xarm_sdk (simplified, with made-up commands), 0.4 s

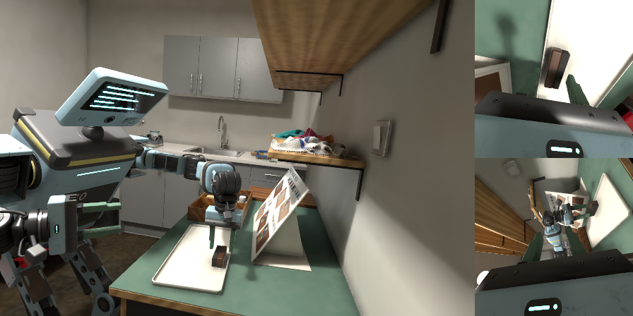R 506 -230 1012, 60 80 1, 1 0 -100, 44. L 644 61 855, -1 1 -100, -96 -29 1, 51. Base. Camera 959 -644 1259, -37 92 -15, 92 39 9
right.set_servo_cartesian([506.1, -230.1, 1012.2, -89.6, -0.1, -37.1])
right.set_gripper_position(343)
left.set_servo_cartesian([644.5, 61.4, 854.5, 179.6, 0.4, -72.9])
left.set_gripper_position(396)
base.move(0.0, 0.0, 0.0)

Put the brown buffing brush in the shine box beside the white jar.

left.set_servo_cartesian([642.1, 57.4, 832.2, 179.5, 0.4, -73.5])
